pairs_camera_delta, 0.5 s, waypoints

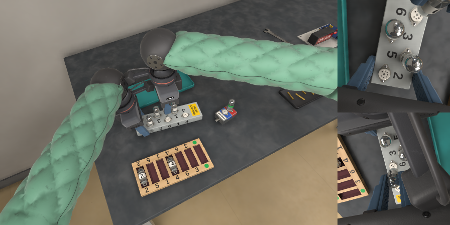R -8 -17 625, 5 57 82, -29 -78 56, 17. L -84 37 684, 30 49 82, 27 78 -56, 60. Camera 1396, -5 -58 -82

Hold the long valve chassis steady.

R: position x=+2 y=+9 z=+12 rotation rx=+0.1 ry=+1.0 rz=+1.2 grip=-7 | L: position x=+1 y=+0 z=+0 rotation rx=+0.0 ry=+0.2 rz=-0.1 grip=-6
